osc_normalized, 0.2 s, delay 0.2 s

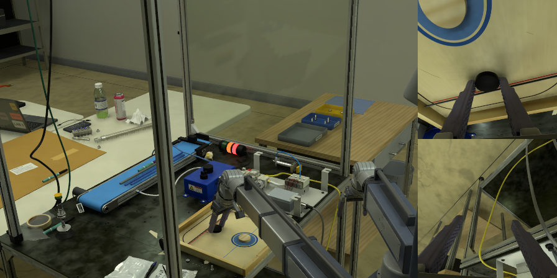R 364 -574 24, 27 -34 -90, 79 61 0, 80. L 723 -249 20, 38 -10 -92, 24 97 0, 40. Camera -259 1033 1032, 57 -73 -39, -80 -60 -5

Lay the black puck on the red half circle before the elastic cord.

[0.000, 0.000, 0.000, 0.000, 0.000, 0.000, -1.00, 0.000, 0.000, 0.000, 0.000, 0.000, 0.000, -0.35]
